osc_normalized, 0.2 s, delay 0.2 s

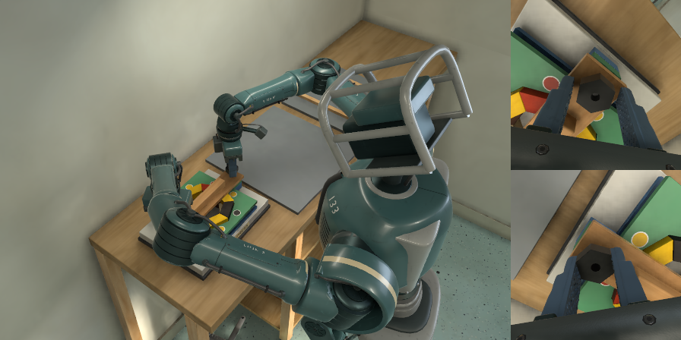R 463 -185 123, -1 0 -100, -55 83 1, 31. L 518 58 114, -1 0 -100, 97 26 -1, 44. Base. Camera 6 758 1139, 27 -66 -70, -93 -38 0

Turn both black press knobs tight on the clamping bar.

[0.000, 0.000, 0.000, 0.000, 0.000, 0.000, 0.98, 0.000, 0.000, 0.000, 0.000, 0.000, 0.000, 1.00, 0.000, 0.000, 0.000]
